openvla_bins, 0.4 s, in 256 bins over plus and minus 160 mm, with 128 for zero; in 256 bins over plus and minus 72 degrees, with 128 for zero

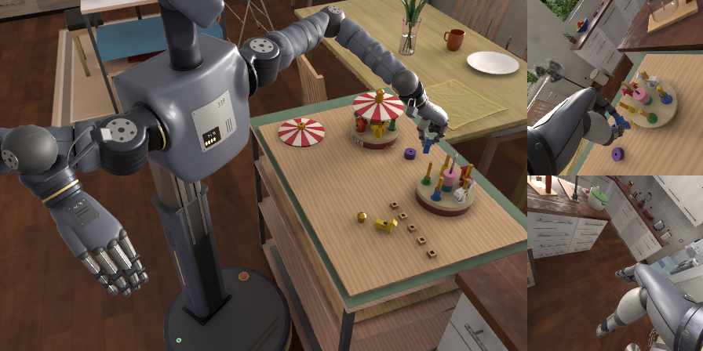R -241 141 720, 5 74 67, 76 40 -51, 96, tips 15 -12 123, 21 106 124, 4 106 125, -13 107 122, -28 104 102. L 515 -109 1348, 7 69 72, -98 -9 17, 5, tips 15 -31 124, 16 -59 125, 7 -44 65, -10 -41 58, -21 -40 52. Base. Camera 1903, -5 -74 -67

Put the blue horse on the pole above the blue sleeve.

128 128 128 128 128 128 255 128 128 128 128 128 128 128 128 128 128 128 128 128 128 128 135 131 83 127 107 109 0 128 128 128 128 128 128 128 127 127 128 127 127 128 128 128 128 128 128
